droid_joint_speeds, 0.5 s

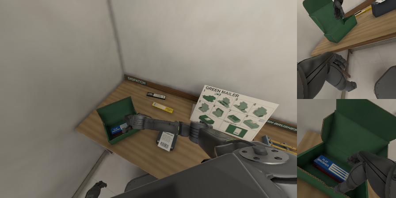R joints 33 23 -68 101 10 -59 66, 470 31 113, 2 25 -97, 97 21 7, 71, tips 13 -2 105, 18 81 105, 4 81 106, -10 81 102, -24 81 89. L joints -56 45 -17 123 -22 -23 60, 161 212 22, -3 -17 -98, -98 18 0, 50, tips 13 -8 105, 18 -71 105, 3 -70 105, -11 -71 102, -23 -73 92. Torso joints 865. Base. Head -16 49. Camera 127 -20 732, 63 -18 -75, -28 -96 0

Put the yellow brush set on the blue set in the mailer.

[-0.16, 0.54, 0.21, 0.41, 0.00, -0.12, 0.24, 0.13, 0.000, 0.000, 0.000, 0.000, 0.000, 0.000, 0.000, 0.000, 0.000, 0.000, 0.000, 0.000, 0.000, 0.000, 0.000, 0.00, 0.00, 0.00, 0.00, 0.00, 0.00, 0.00, 0.38, 0.000, 0.000, 0.000, 0.000, 0.000, 0.000, 0.000, 0.000, 0.000, 0.000, 0.000, 0.000, 0.000, 0.000, 0.000, -0.001, 0.000, 0.000, 0.000, 0.00, 0.00]
